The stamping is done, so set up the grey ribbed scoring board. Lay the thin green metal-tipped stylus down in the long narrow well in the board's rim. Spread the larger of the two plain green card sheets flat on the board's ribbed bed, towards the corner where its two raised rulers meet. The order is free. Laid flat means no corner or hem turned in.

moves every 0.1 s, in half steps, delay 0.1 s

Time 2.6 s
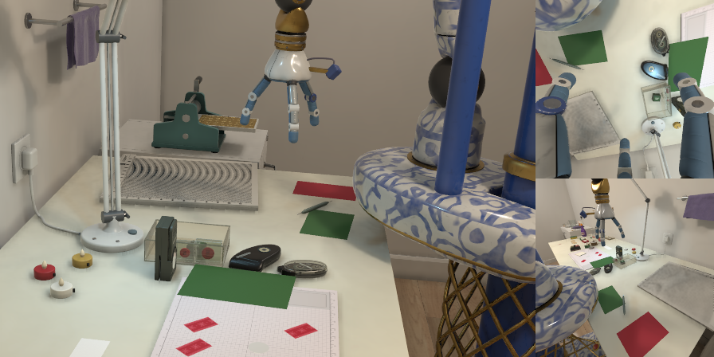C519 R517599620500600500424500435142t500418647i571541647m429541647e585495638

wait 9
R501500503500502500500
R506508511500508500500t500506500i495497500m505497500
R510518523500518500500t500512500i490494500m510494500
R515526534500526500500t500511500i490494500m510494500
R518530541500532500500t500509499i491495499m509495499
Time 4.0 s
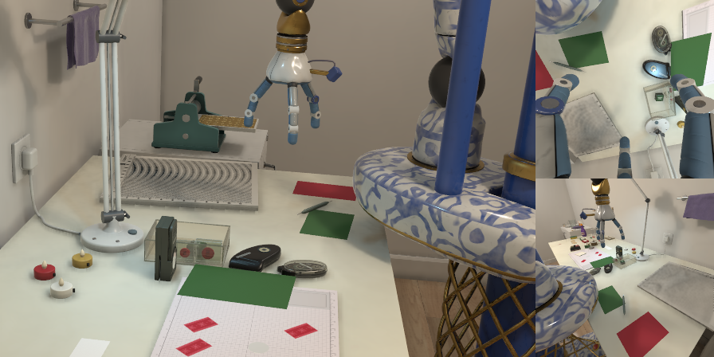C519 R518601622500600500420500440134t500425647i565538647m435538647e586495638

R521534545500534500500t500506500i491495500m509495500
R522536549500536500500t500505500i490495500m510495500
R522536549500536500500t500506500i490494500m510494500
R522536549500538500500t500507500i490494500m510494500
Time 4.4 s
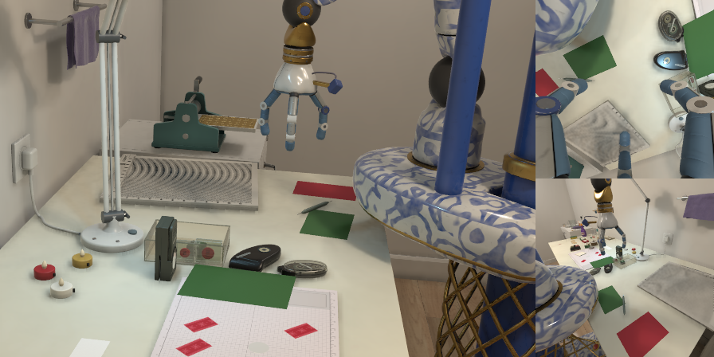C519 R523608632500600500408500461109t500435647i553531647m447531647e586495640

R522536549500538500500t500508500i490494500m510494500
R522536549500536500500t500508500i490494498m510494498
R523536547502536501500t500508500i490494494m510494494
R523536547502538501500t500508500i496497498m504498498
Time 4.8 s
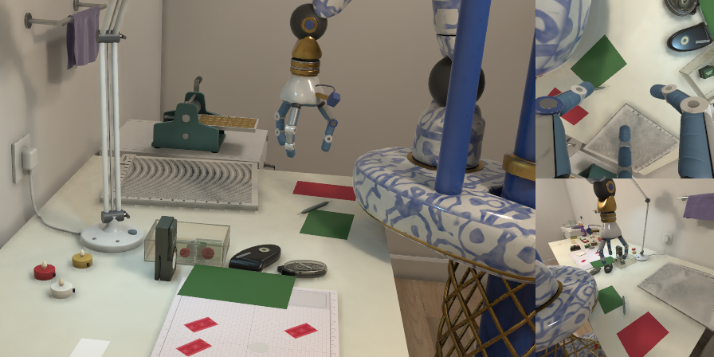C519 R527616642500600499401500487084t500445647i541524646m459524646e585495641

R522536549500538500500t500508500i497498497m503498497
R522536549500536500500t500511495
R522536549500536500500t500503500i495497498m505497498
R523538547501536498500t500510499i487493495m513492495
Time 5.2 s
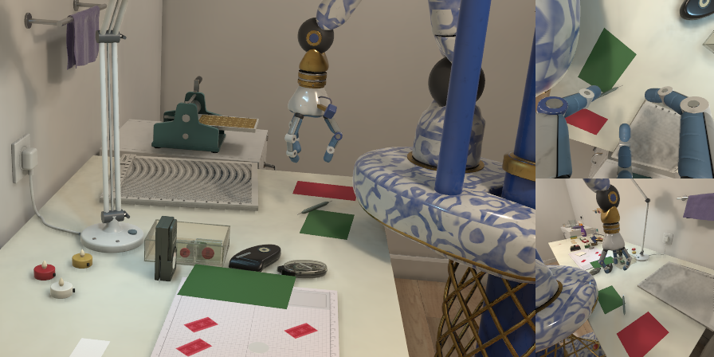C519 R532623652500600499401500514066t500456646i534520642m466520642e581496643

R521538547502538501500t500503498i500501500m500501500
R521540547502538501500t500508497i496498499m504498499
R521540545500536500500t500497498i507504501m493504501
R520542544500536500500t500499501i501500500m499500500
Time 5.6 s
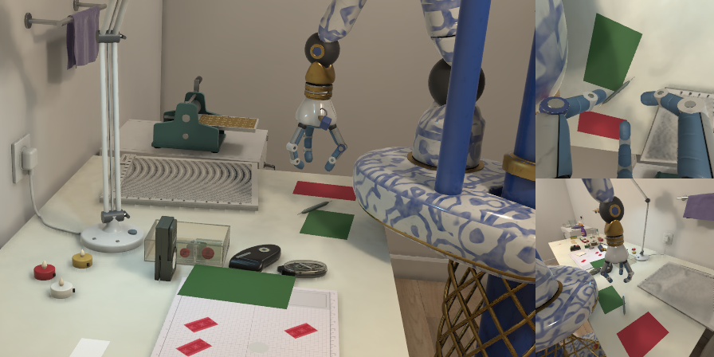C519 R537632662500600500408500540053t500463643i529517640m471517640e575498647

R517540539502534501500t500497499i505503501m495503501
R515536534502528501500t500499498
R513532527500518500500
R510528523t500500499
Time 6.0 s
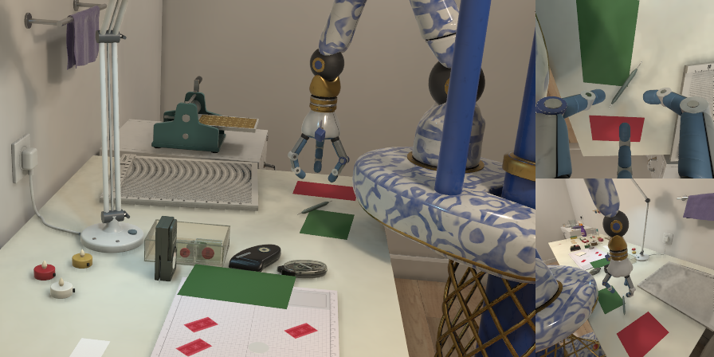C519 R540640670500600500420500560060t500461642i533519641m467519641e567502652

R506518513
hold
R500500500
hold
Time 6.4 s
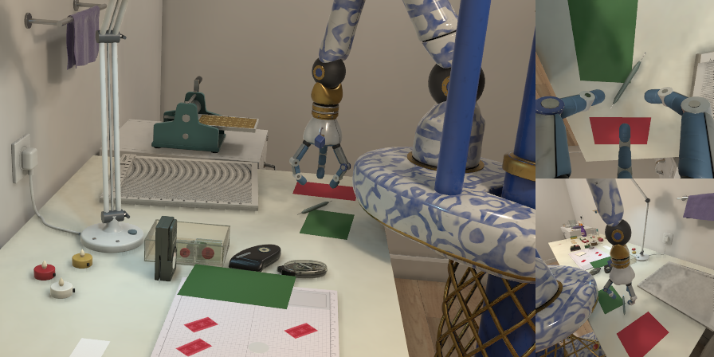C519 R542644673500600500422500563062t500461641i534520641m466520641e564504657

hold
hold
R500506500t500504496i496497494m504497494
R501512503t500511492i491494492m509494492
R501518503500502500500t500511493i490494493m510494493
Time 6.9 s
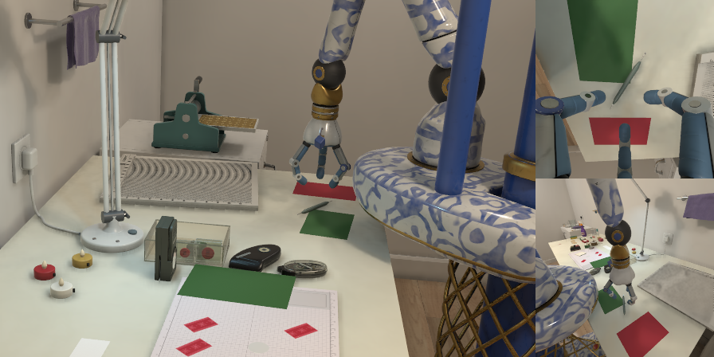C519 R542645673500600500422500563056t500464639i531518638m469518638e563505657

R501522503i491495497m509495497
R501528503i494497499m506497499
R501530503t500502499i495497499m505497499
R503530503t500503499
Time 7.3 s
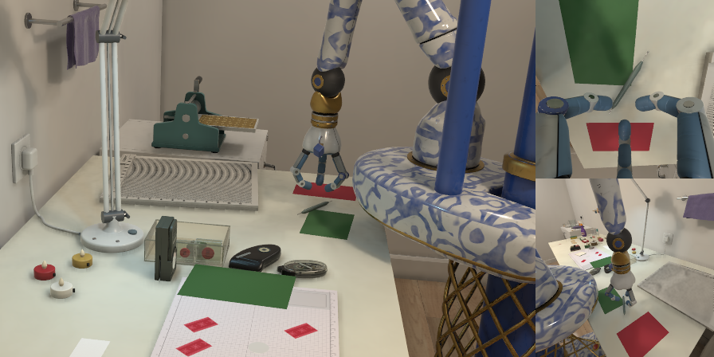C519 R542650674500600500423500564034t500473633i521512633m479512633e559508660

R501530503502500501500t500505500
R501528503t500504499i498499498m502499498
R500526500t500501500i499500500m501500500
R500522500t500500499i498499499m502499499
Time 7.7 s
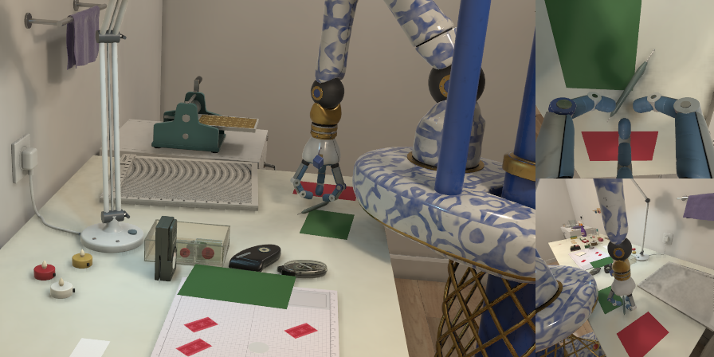C519 R542656674500600501423500564026t500478632i518510632m482510632e555513665

R500518500t500503499i495497498m505497498
R499512502t500501501i501500501m499500501
R500508500t500500501
R500504500
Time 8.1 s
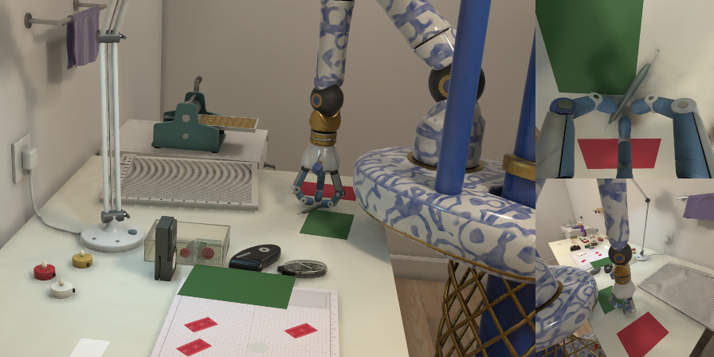C519 R542660674500600501423500564023t500479632i516509632m484509632e552516668

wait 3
R500500500
R500502500
hold
hold
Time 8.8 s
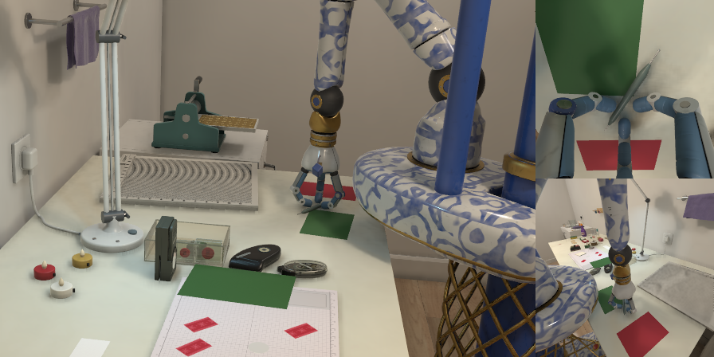C519 R542661674500600501423499564026t500479633i518510633m482510633e551517668

R502502501
Rt500503500i497499500m503499500
Rt500505500i495498500m505498500
Rt500505500
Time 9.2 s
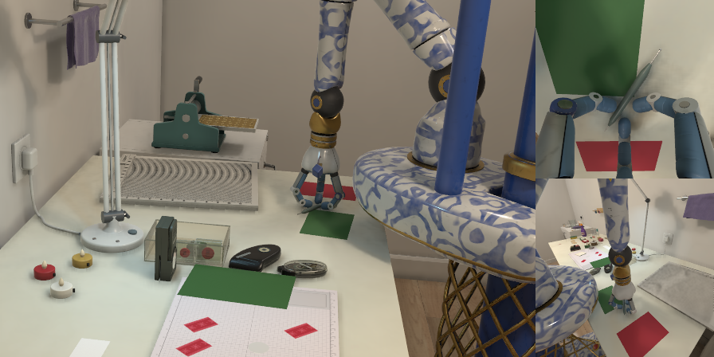C519 R542661674500600501423499564024t500480633i517510633m483510633e551517669

Rt500504500i495497500m505497500
Rt500504500i496497500m504497500
Rt500504500i496497500m505497500
Rt500499500i495497500m505497500
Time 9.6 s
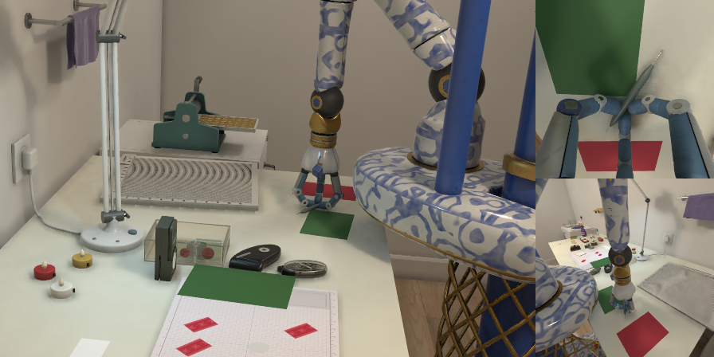C519 R542661674500600501423499564012t500485633i512507633m488507633e551517669

Ri495497499m505497499
R500502500i495497499m505496499
Ri495497499m505497499
Rt500503499i498498498m502498498
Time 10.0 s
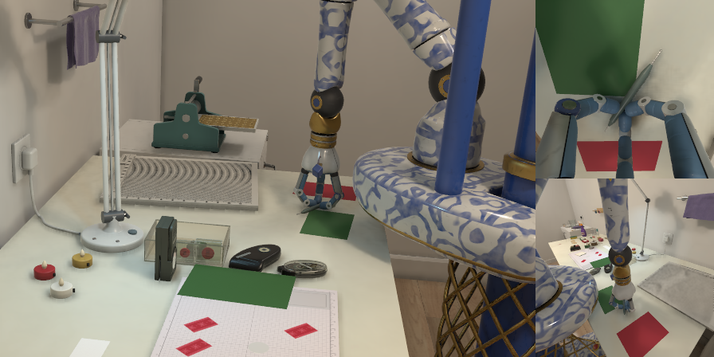C519 R542661674500600501423499564006t500483633i507505633m493504633e551517669

Rt500505498i496497496m504497496
hold
hold
R495488502
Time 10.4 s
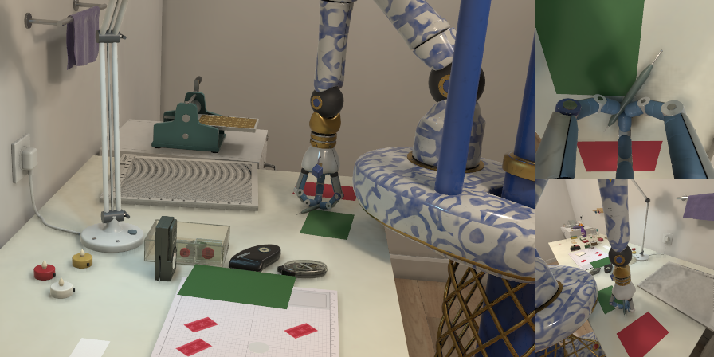C519 R542661674500600501423500564005t500484633i507505633m493504633e551517669

R490476505
R482460508500502500500
R477448510498506499500
R469446514497518497500
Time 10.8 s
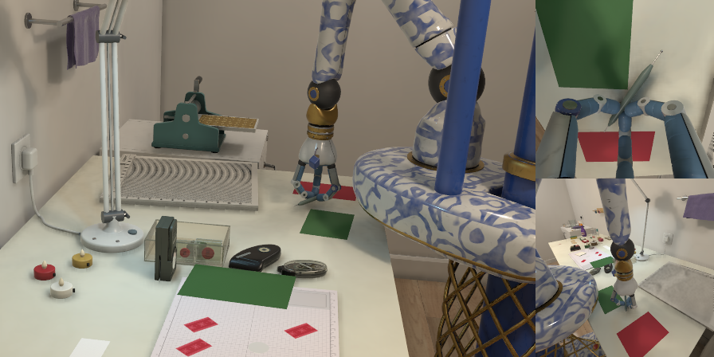C519 R540655675500600500424500565006t500484633i507505633m493504633e554514665

R465452514496530494500
R454460514494536493500
R447466514494538493500
R443476515493538495500
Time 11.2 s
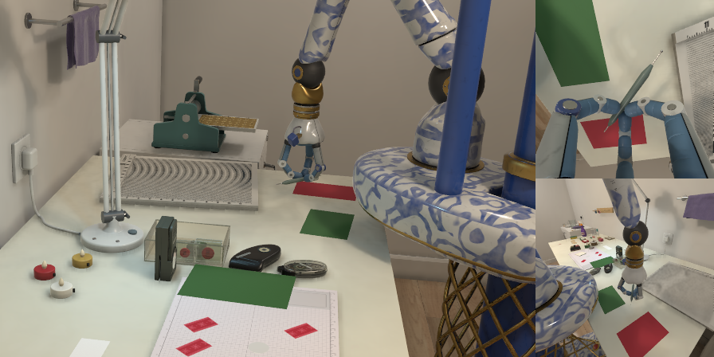C519 R532645678503600496439505579006t500484633i507505633m493504633e557509658

R439484513493540495500
R437490512493540497500
R437490512493538497500
R437490512493538497500
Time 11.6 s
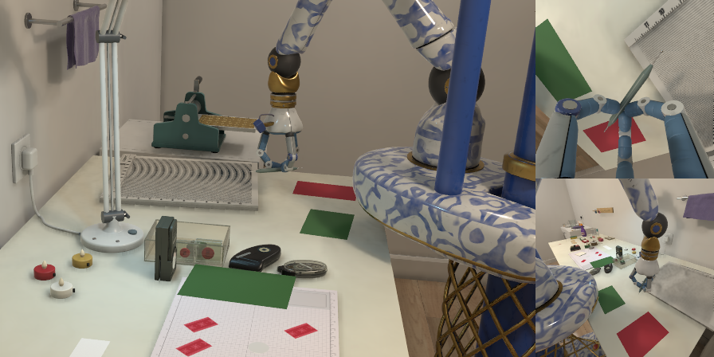C519 R519642681504599490464511593006t500484633i507505633m493504633e552512656

R438490511492538499500
R439490513492538499500
R439490513491538501500
R437492512491540501500
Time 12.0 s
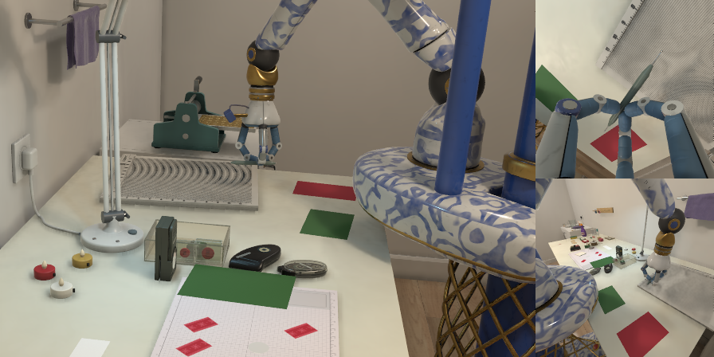C519 R506640683503599483491517598006t500484633i507505633m493504633e547517657

R439492513491540501500
R439494513493538502500
R439496513493538502500
R437496512492540503500
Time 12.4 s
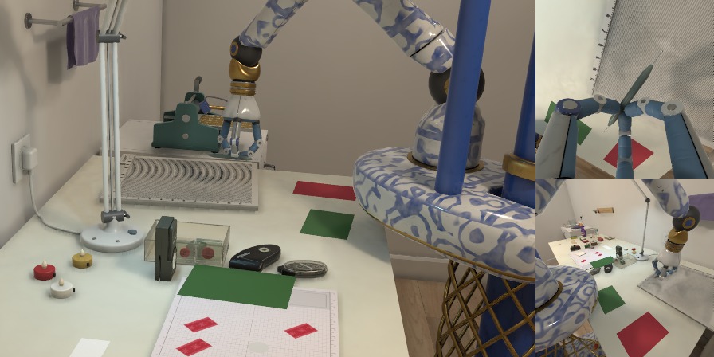C519 R495639686498598478515522596006t500484633i507505633m493504633e542523659

R439496513492540503500
R439496513492538505500
R438498511492538505500
R438500511493538506500
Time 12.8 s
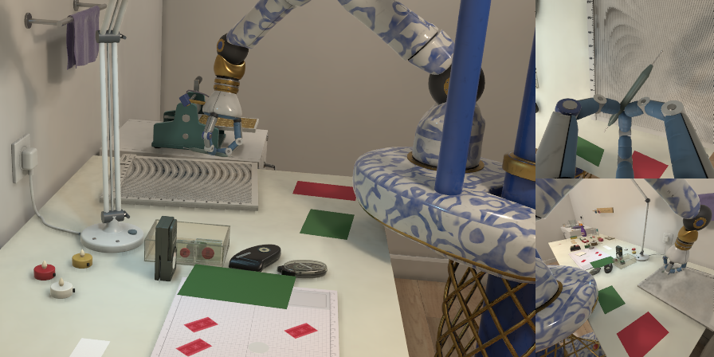C519 R480638689488596474544529585006t500484633i507505633m493504633e538529661

R438500511493538506500
R440502511493540506500
R439502513495540507500
R439504513495540507500
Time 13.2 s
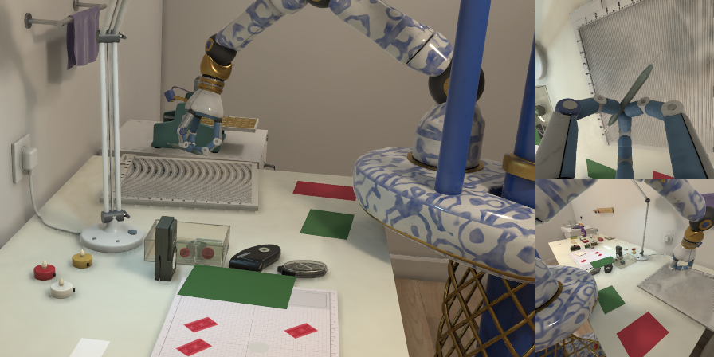C519 R467638691478594474565534568006t500484633i507505633m493504633e534535663

R440504511495538509500
R438504511496538509500
R438506511496540509500
R438506511497540507500
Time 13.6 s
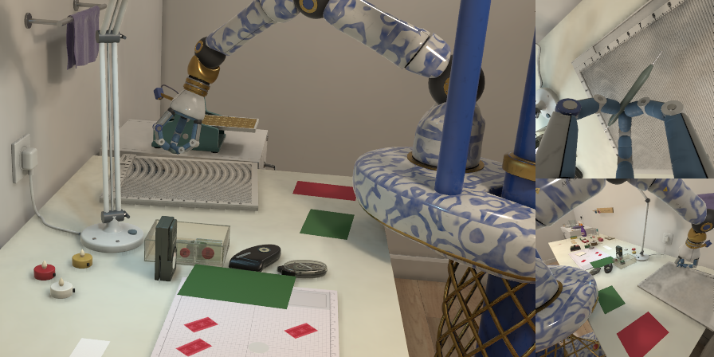C519 R453639693466592479579540547006t500484633i507505633m493504633e531540663

R440506511497540507500
R439508509498538510500
R441512509498538510500
R441518508500538511500
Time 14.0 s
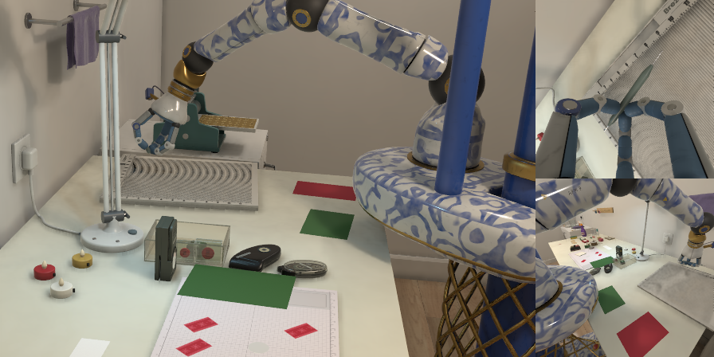C519 R440640696457589487586545522006t500484633i507505633m493504633e528547662

R445526505501538509500
R447536503502528507500
R451542500500516504500
R461538502
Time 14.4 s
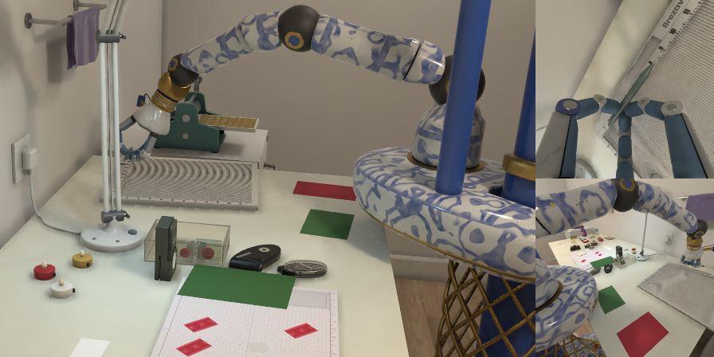C519 R429647697451587498587549502006t500484633i507505633m493504633e524558659

R472530500
R485516501
hold
R500500500
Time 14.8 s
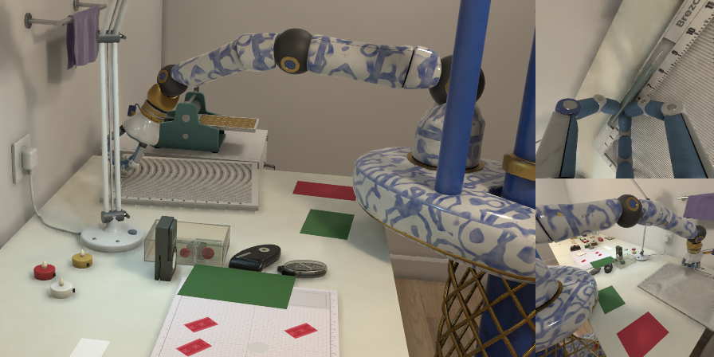C519 R424652697451587498587549501006t500484633i507505633m493504633e522570661

hold
R500500500
R497502501502500501500
R497506503504498501500
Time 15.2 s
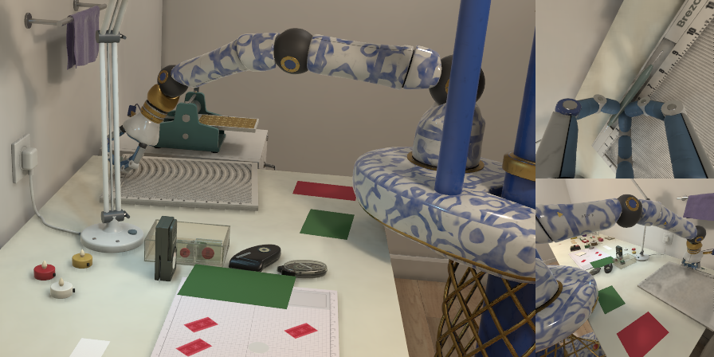C519 R424652697450587498587550501006t500484633i507505633m493504633e522570661

R496508505
R496508505502498501500
R499508504
R500508500
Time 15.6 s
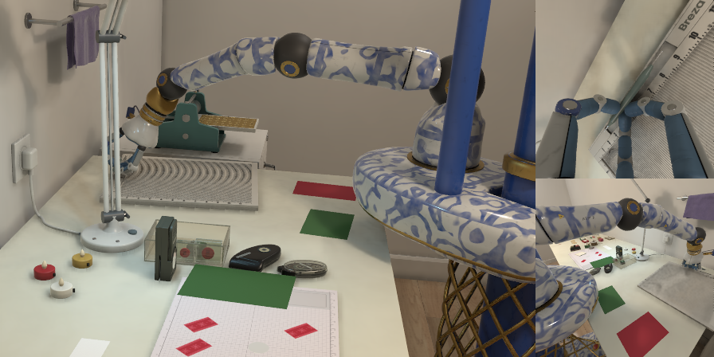C519 R423654698450586499586550503006t500484633i507505633m493504633e522572662

R500510500
R500512500
R502512501
R500510500
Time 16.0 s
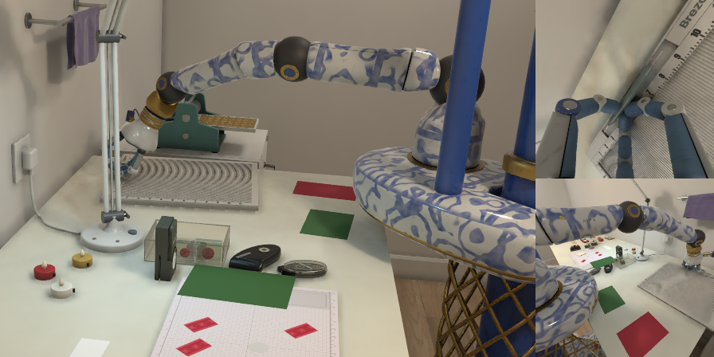C519 R423656698450586499586550503006t500484633i507505633m493504633e522574663

R500510500
R500500500
hold
hold
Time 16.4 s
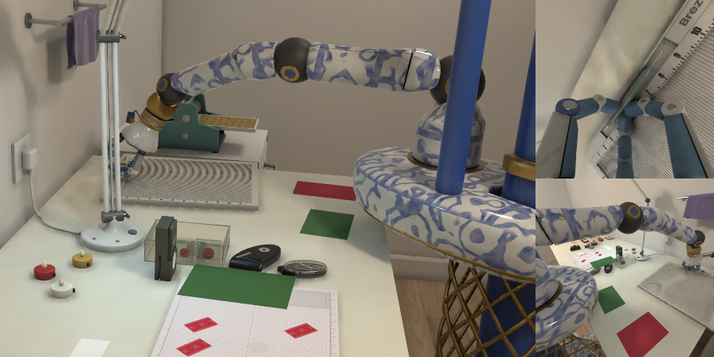C519 R423657698450586499586550503006t500484633i507505633m493504633e522575663

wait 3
Rm504498497
Rt500501498i501500498m500500498
Rt500497499i507503499m493504499
Rt500495500i511506500m489506500
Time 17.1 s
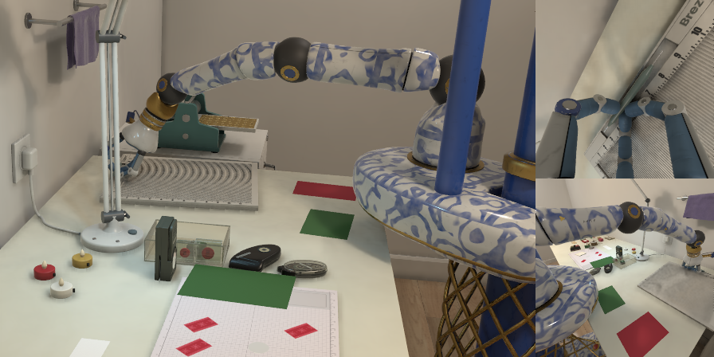C519 R423657698450586499586550503007t500484632i508505632m493505632e522575663

Rt500495501i511506501m488506501
Ri509505501m490505501
Rt500499500i507504502m493504502
Rm494504502
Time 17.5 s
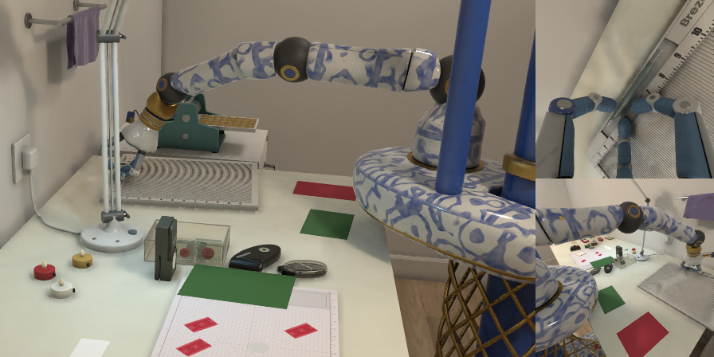C519 R423656698450586499586550503026t500479633i518510631m482510631e522575663

R500502500
R500498500m497503502
R500494500i502502502
R500486500m499502502
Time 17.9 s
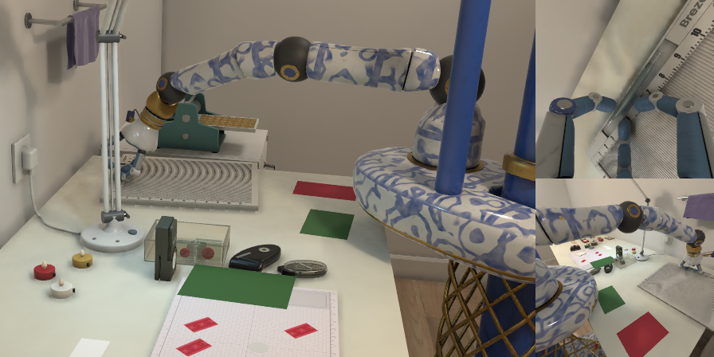C519 R423656698450586499586550503031t500479633i521512633m479512632e522574663

R500478500i498499500m501500501
R500472500i497498499m503498500
R500474500m503498499
R500482500
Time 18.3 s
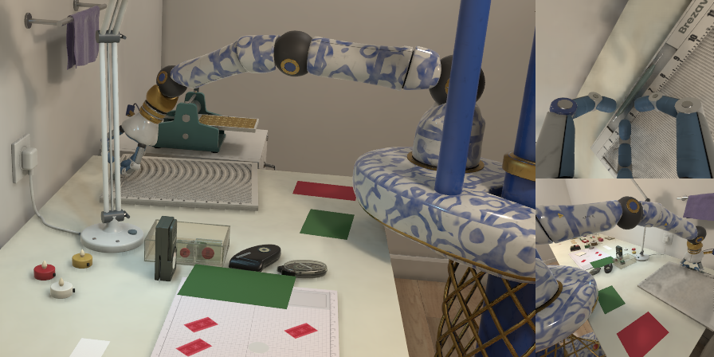C519 R423651698450586499586550503029t500479633i520511633m480512633e522571662

hold
hold
R503498499
R514486497
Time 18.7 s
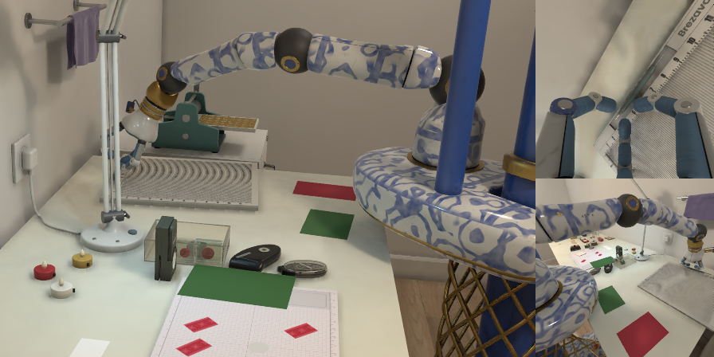C519 R423650698450586499586550503028t500479633i519511633m481511633e523570662

R527472491500496500500
R535466488501486498500
R536466484501476496500
R539468483502468494500
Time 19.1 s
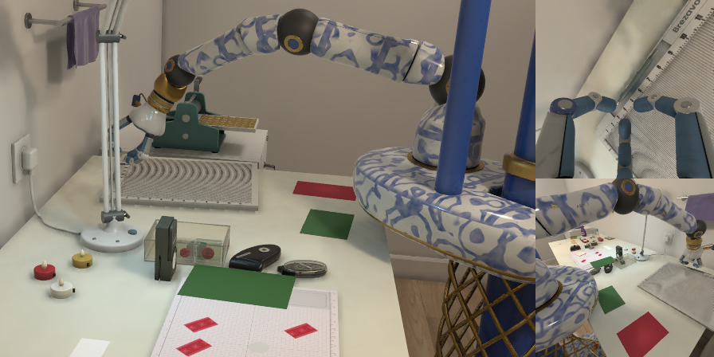C519 R428645696450586497586550509027t500479633i519511633m481511633e524559660

R542468480502462494500
R546472475502460494500
R545474472501460496500
R544478468503460497500
